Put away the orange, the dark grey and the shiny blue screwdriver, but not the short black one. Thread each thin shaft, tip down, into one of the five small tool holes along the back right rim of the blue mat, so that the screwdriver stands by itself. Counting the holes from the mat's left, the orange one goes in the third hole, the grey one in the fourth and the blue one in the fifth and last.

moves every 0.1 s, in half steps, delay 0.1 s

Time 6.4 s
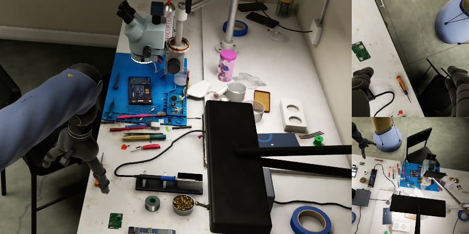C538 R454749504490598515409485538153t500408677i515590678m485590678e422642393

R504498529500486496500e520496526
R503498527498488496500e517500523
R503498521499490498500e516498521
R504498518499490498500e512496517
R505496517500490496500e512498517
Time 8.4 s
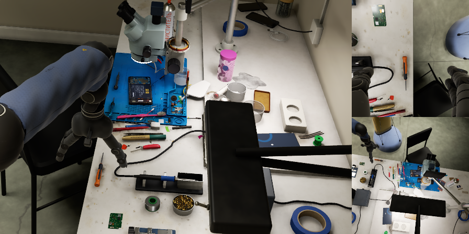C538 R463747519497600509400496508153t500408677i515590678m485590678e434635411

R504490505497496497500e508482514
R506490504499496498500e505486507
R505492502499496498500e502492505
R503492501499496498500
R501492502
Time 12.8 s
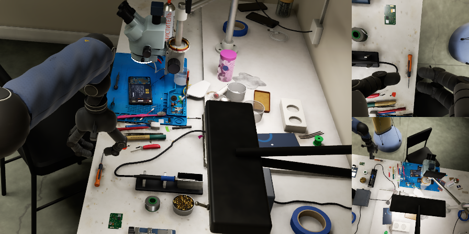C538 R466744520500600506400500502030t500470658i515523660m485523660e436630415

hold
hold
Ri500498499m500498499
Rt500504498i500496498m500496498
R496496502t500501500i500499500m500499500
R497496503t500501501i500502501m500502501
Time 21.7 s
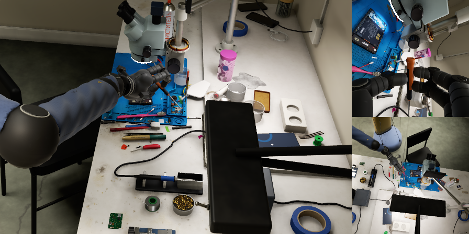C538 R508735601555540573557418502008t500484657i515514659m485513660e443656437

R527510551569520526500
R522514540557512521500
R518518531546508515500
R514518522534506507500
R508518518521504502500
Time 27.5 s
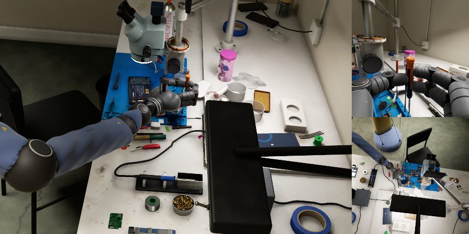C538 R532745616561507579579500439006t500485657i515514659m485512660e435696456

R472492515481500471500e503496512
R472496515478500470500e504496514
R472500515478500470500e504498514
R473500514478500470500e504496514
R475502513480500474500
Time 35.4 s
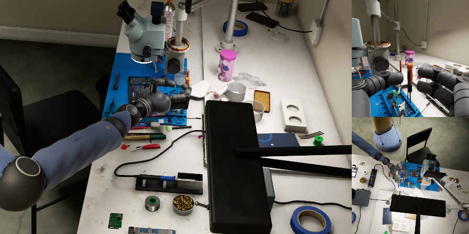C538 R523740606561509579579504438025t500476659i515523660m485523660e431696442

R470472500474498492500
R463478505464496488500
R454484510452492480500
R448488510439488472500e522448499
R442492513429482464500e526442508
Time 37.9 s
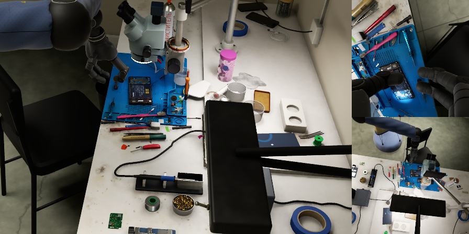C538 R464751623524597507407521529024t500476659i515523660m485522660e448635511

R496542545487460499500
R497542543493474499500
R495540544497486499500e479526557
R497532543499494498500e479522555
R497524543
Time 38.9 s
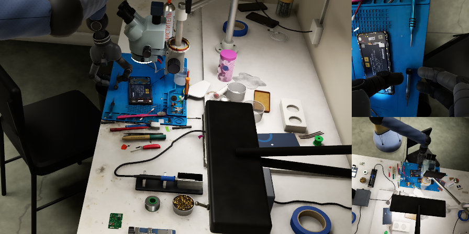C538 R464766642522597504403522500024t500476659i515523660m485522660e439642537

hold
hold
hold
R498498505
R499498512
R500498520
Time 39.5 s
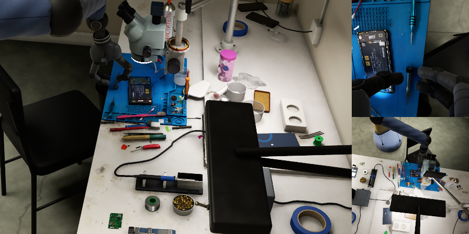C538 R464765643523597504403523500024t500476659i515523660m485522660e439642538

R501500526
R504508529
R505514526
R503518516
R502520505
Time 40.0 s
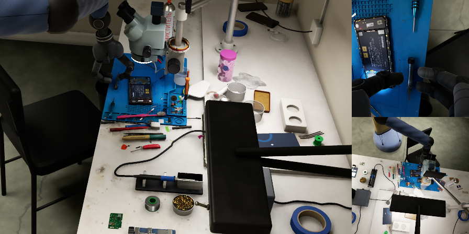C538 R466768650522597504403522500024t500476659i515523660m485522660e435645544

R503520501
R503516501
R501510502
R501508502
R500508500i500500501
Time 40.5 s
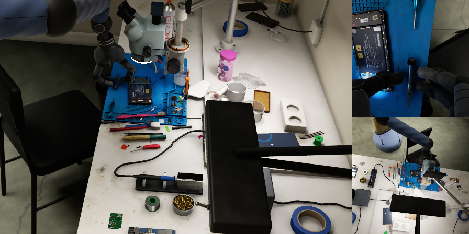C538 R466772650522597504403522500024t500476659i515522659m485522660e434648546

hold
Rm500501501
Ri500501503
Rt500504500i500498503m500497501
Rt500505500i500497502m500496501
Rt500505500
Rt500504500i500497501m500495500
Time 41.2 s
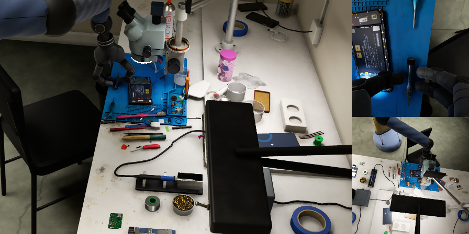C538 R466772650522598504402522500018t500480659i515520659m485519660e434648547

Rt500503500i500497501m500495500
Rt500503500i500497502m500495500
Rt500503500i500497502m500495500
Rt500504500i500497502m500495500
Rt500504500i500497502m500495500
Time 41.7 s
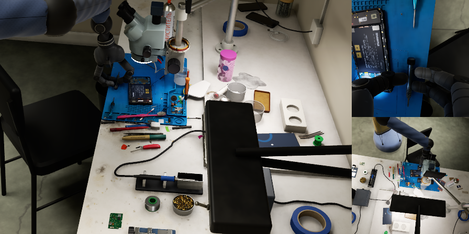C538 R466773650522597504402522500008t500484659i515516658m485513660e433648547

Rt500499500i500497502m500501500
Ri500497502
Ri500496501
Rt500503498i500500501m500498499
Rt500505498m500497499
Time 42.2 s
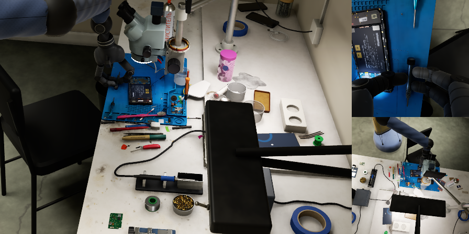C538 R466773650522597504403522500007t500483659i515512659m485513660e433648547

hold
R499498498
R497492497t500502499i500500501m500497499
R493482490i500499500
R492472482t500502499i500498499m500497499
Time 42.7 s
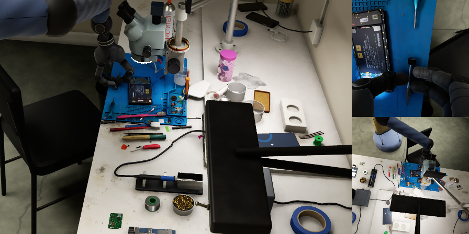C538 R467772650522597504403522500004t500486658i515514660m485512660e434648546

R490466474t500503499
R490466467i500497499m500496499
R491474471t500504498i500497499
R495482478t500505498m500495498e507488486
R495492489t500505497i500497498m500494497
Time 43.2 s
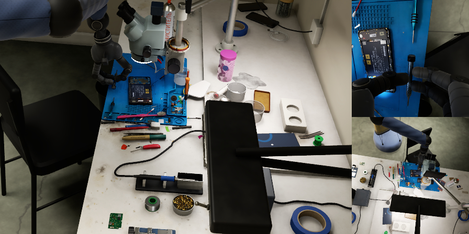C538 R465765643523597505403523500003t500486659i515512659m485511661e438643538

Rt500506497i500496498
Rm500493497
hold
Rt500507496i500495497m500492496
R498494496
R498494490t500509495i500494497m500491495
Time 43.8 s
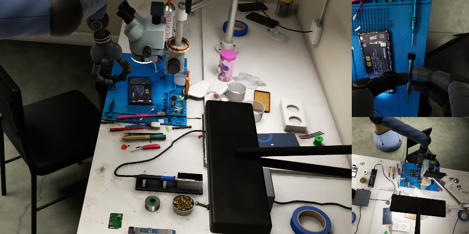C538 R465765642523597504403523500003t500486659i515512659m485511661e439642537

R497494477
R498490466
R498476457t500510494i500493496m500490495
R498464455
R497454453501504502500
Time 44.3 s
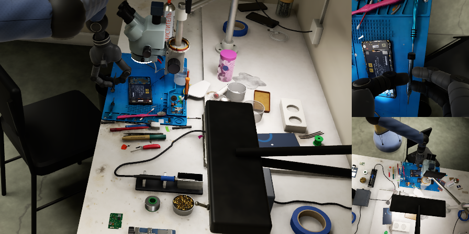C538 R465763636523597505403523500003t500487659i515512659m485511661e442640530

R499450452503510501500t500511493i500492495m500489493
R505446452506520499500
R511446451513532499500
R521448454521546497500
R529448461531556495500
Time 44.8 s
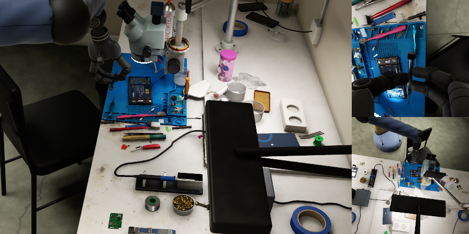C538 R466750623524597507404523515003t500487659i515512659m485511661e447634514

R538448472540566496500
R544452481547572497500e512508409
R548462485553574501500
R548472485558572503500
R549486483564570507500
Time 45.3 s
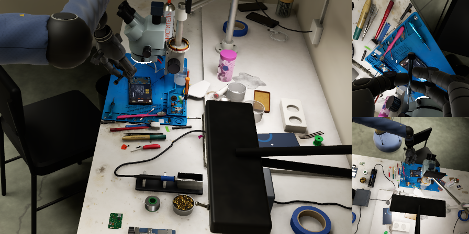C538 R477738617536590525431508572003t500487659i515512659m485511661e451636490

R549494483568568509500
R550500484569566513500e491558395
R548500485571562517500e486554404
R548500485575558521500
R550500484577554525500
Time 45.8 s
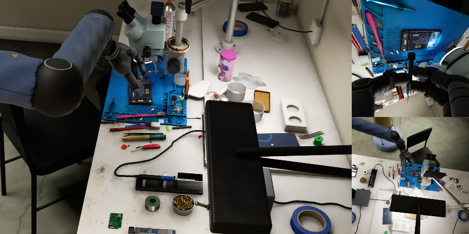C538 R491737613550573547487453587003t500487659i515512659m485511661e450649464

R552500484578548529500
R552500484581544530500e474558433
R552500484582540532500e475556443
R549500487583536535500e475562459
R548502485582530538500e474568470
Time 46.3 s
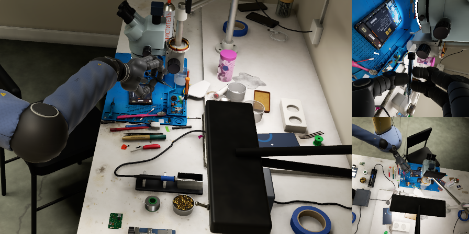C538 R506737610558549565537413533003t500487659i515512659m485511661e444663445

R543504488582524538500e476568485
R538508492576516534500
R530516500568510531500
R525524507556506523500
R518532512546504515500
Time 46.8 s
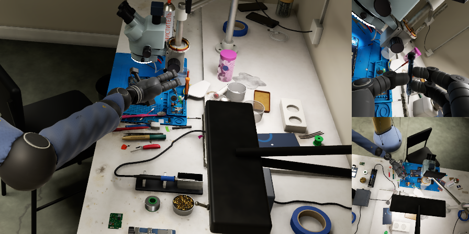C538 R517738608561520577566432466003t500487659i515512659m485511661e438679441

R512534517532502508500e487560545
R510534517521500504500i500491495m500488493
R510530517
R509532516504500500500
R509524516502500499500
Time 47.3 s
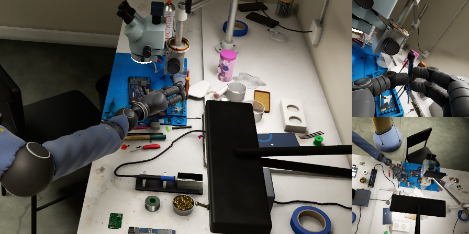C538 R522748611560506580571450450003t500487659i515512659m485511661e435692450

R506524515
R504516509
R500508504
R498500501
hold
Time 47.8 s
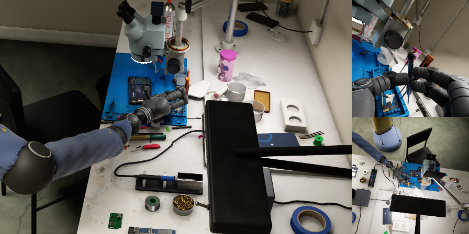C538 R524753614560505580570450450003t500487659i515512659m485511661e434697455

hold
R497502503
R497506508500502500500
R498508510
R498508510
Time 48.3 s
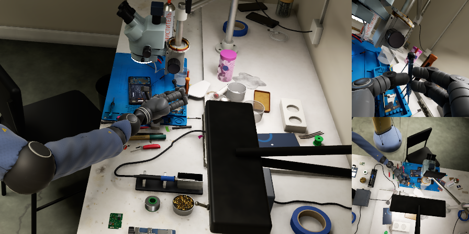C538 R524755616561505579570450449003t500487659i515512659m485511661e434698457

R501506508
R504504505
R505502502e501504517
R505502502e501504517
Re499506513
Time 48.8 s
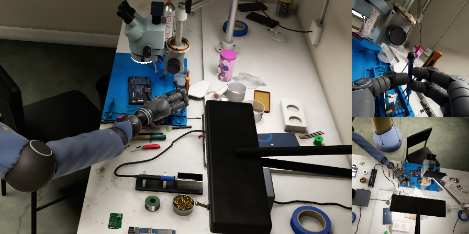C538 R525757617561505579570450449003t500487659i515512659m485511661e433700460

R500500500
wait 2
R496500500
R492498501
R492498501
R493498503
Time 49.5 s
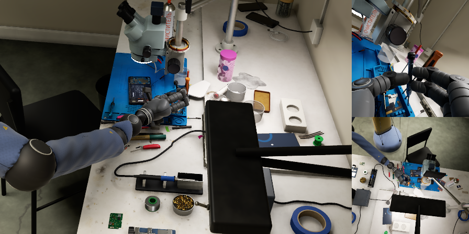C538 R525757617561505579570450449003t500487659i515512660m485511661e433700460

R493498503
hold
R496496500506500504500
R499496498509500509500
R502494495514500516500
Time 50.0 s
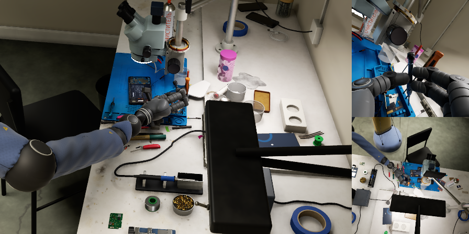C538 R525757617561504579570451449003t500487659i515512660m485512661e433700460

R505494491518502521500e496510500
R509494490519502524500
R509496490519500524500t500511494i500490494
R510498487519500524500
R510500487520500526500
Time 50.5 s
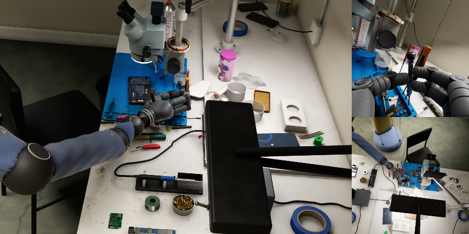C538 R527756615561504579576471442003t500487659i515512660m485512661e432701459

R510502487518500527500
R510502489518500525500e496508500
R509500490513502520500
R505500491510500513500
R500496496505500507500
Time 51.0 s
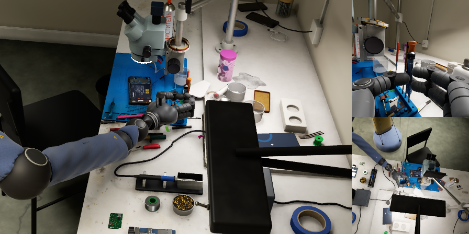C538 R531757612561505579579496439003t500487659i515512660m485512661e431703457

hold
hold
R497494499
hold
R497496499
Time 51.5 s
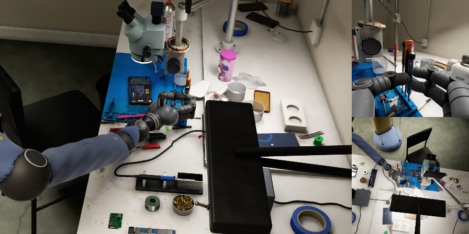C538 R531757611561505579579500439003t500487659i515512660m485512661e431703456

R497498499
R497500499
R497502499
R497502499
R496502502
hold
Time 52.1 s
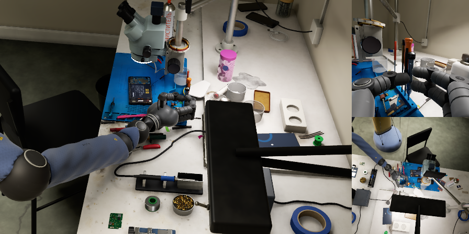C538 R531758611561504579579500439003t500487659i515512660m485511661e431704457

hold
hold
R497496499t500505497i500495496m500493496
Rt500500499i500499500m500499500
Rt500498500i500502500m500502500
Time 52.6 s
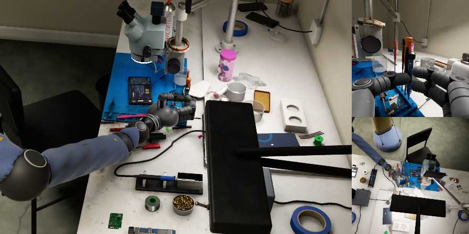C538 R531758611561505579579500439003t500487659i515512659m485511661e431704457

Rt500497500i500503500m500503500
Rt500496500i500505500m500505500
Rt500491500i500510501m500510500
Ri500508500m500509499
Ri500505500m500506499
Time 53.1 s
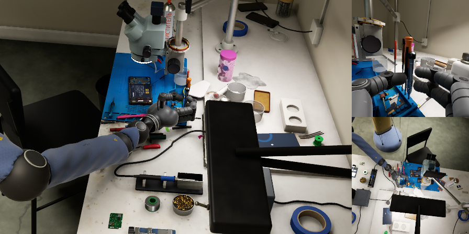C538 R531758611561505579579500439017t500479659i515519660m485519661e431704457

Ri500502500
hold
hold
hold
hold
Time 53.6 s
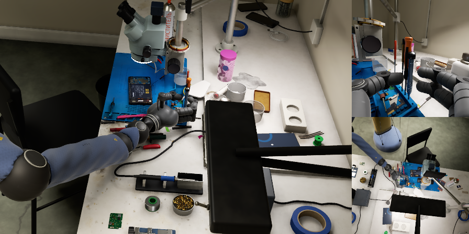C538 R531758611561505579579500439024t500476659i515522660m485523660e431704457

Rt500500499
hold
hold
hold
hold
R494492496
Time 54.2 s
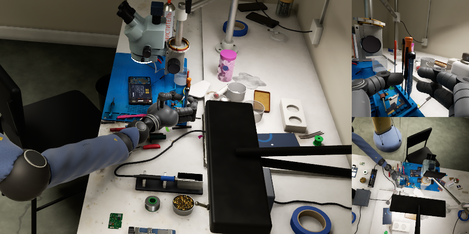C538 R531758611561505579579500439024t500476658i515522660m485523660e431704457

R490488491
R484476483
R481464476
R476454471e504474459
R474452470e505470456
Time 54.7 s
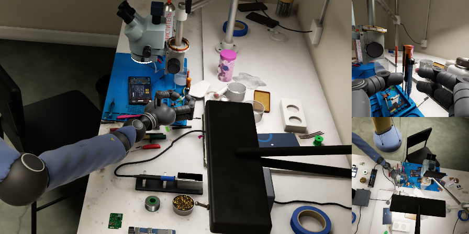C538 R528753607561505579579500439024t500476658i515522660m485523660e431702451

R473452473e505468456
R473452475496500502500
R475450483492498501500
R474450490485498500500
R470456496474496496500
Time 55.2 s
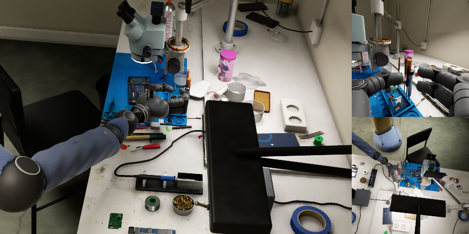C538 R522741601561509579579498439024t500476658i515522660m485523660e432692439

R465466500463494490500
R456478504451490483500
R450486507438484475500e520436491
R446492506431476467500e523430498
R444492507425468463500
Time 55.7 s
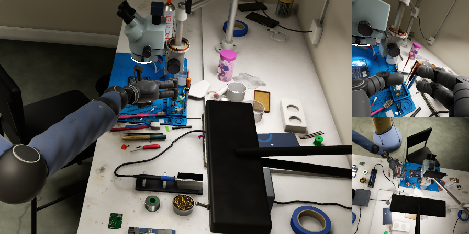C538 R512736601558532575581462454024t500476658i515522660m485523660e436678432

R443494505421460461500
R444492507420454459500
R444494507424448462500e527446541
R444494507425444463500
R444492507426440467500
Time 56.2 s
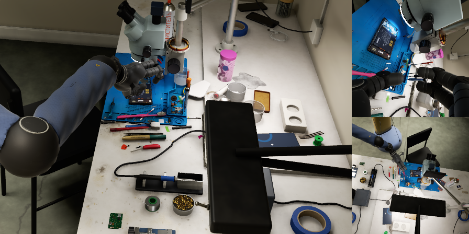C538 R497736602547560564562425525024t500476658i515522660m485523660e442663437

R443494510428434471500
R443494510432430475500e527454580
R443494510436426478500e525452590
R445496509437422482500e522452595
R443498510441420485500e519456601
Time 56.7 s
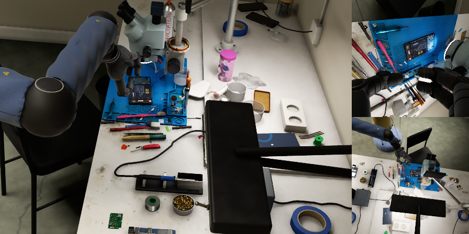C538 R483736604532583545505451587024t500476658i515522660m485523660e448651454

R445504509445418489500e514462601
R448510510447414495500e511464603
R454520510452412500500e506472607
R460528509457410502500e502478602
R469534509465412505500e498466599
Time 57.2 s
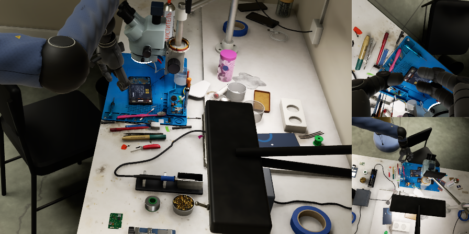C538 R470740605514597520435493576024t500476658i515522660m485523660e451641478

R477536508472416506500e497458591
R487532506478424505500e494450581
R493536499485432505500e493474562
R498528501491448504500e495492544
R497534499495462502500e497508532
